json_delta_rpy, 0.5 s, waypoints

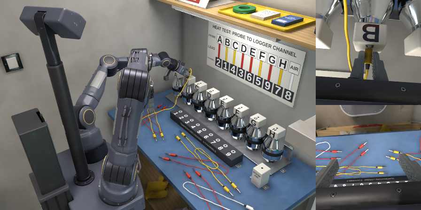R 306 32 346, 0 0 -100, 0 100 0, 110. L 788 324 227, 77 -2 -64, 2 100 0, 13. Base. Camera -215 -931 1030, 44 72 -54, 83 -55 -5

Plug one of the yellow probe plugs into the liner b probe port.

{"right": {"position": {"x": 2.0, "y": 0.9, "z": -0.4}, "rotation": {"roll": -0.1, "pitch": 0.1, "yaw": 0.0}}, "left": {"position": {"x": -10.0, "y": 0.1, "z": 9.9}, "rotation": {"roll": 0.0, "pitch": 0.1, "yaw": 0.0}, "grip": 0.22}}
